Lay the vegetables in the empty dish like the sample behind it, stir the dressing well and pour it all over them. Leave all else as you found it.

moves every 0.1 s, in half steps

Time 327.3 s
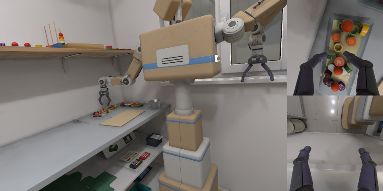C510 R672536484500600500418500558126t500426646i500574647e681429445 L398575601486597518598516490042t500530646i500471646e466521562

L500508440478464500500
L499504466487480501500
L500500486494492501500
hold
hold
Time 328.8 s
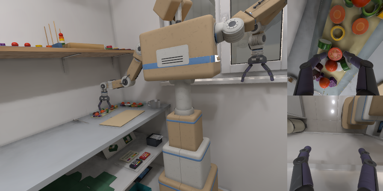C510 R672536484500600500418500558126t500426646i500574647e681429445 L398586592484599504599516505043t500530646i500471646e466522559

hold
Lt500495500i500505500
L498498499
Lt500495500
L500496500t500499500i500501500
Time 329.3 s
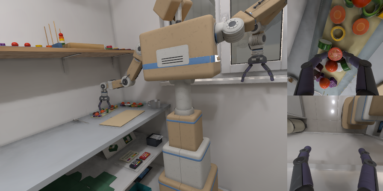C510 R672536484500600500418500558126t500426646i500574647e681429445 L397587592483599504599516505036t500526646i500474647e466522559

L501494498t500496499i500505499
L501492498
L499488497i500506499
L499480497
L499464497t500496499
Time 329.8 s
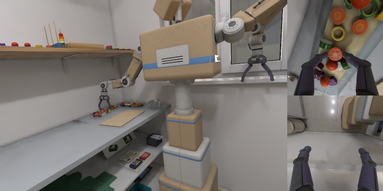C510 R672536484500600500418500558126t500426646i500574647e681429445 L397585592483599504599516505034t500525646i500475647e466522559

L506448495
L531448487503502499500
L561456479504506501500
L587476473506508499500
L599494469507508500500
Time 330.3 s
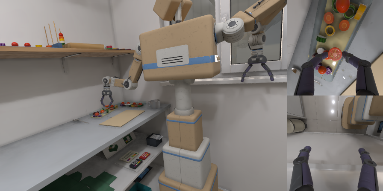C510 R672536484500600500418500558126t500426646i500574647e681429445 L408574589483598508599517502033t500525646i500475647e472529549

L603504467507508500500
L603506467506508499500e564532425
L603506467506508499500e562524424
L602508466506508499500
L600506467507508500500
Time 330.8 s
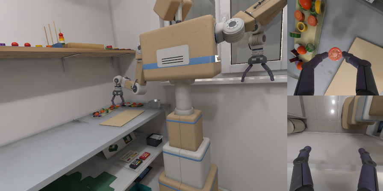C510 R672536484500600500418500558126t500426646i500574647e681429445 L435575581482597514598518496033t500525646i500475647e489537530

L599506469507508500500
L581504474504506501500
L560504481503504499500
L532502488
L513500495501502498500
